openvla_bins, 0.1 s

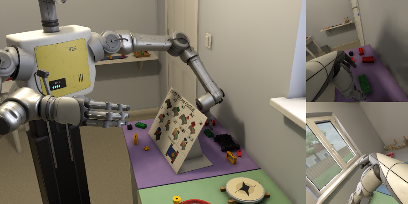R -102 13 792, 85 2 52, 51 16 -84, 104, tips 9 -10 133, 25 112 135, 7 113 135, -11 113 131. L 305 119 1709, 35 80 48, 36 36 -86, 54, tips 11 -2 134, 16 -99 135, 7 -47 80, -11 -44 71. Base. Camera 879, -4 -92 -40

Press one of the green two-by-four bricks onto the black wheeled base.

128 128 128 128 128 128 255 128 128 128 128 128 128 128 128 128 128 128 128 128 129 129 128 128 128 135 128 128 128 128 128 128 128 128 128 128 128 128 128 128 128
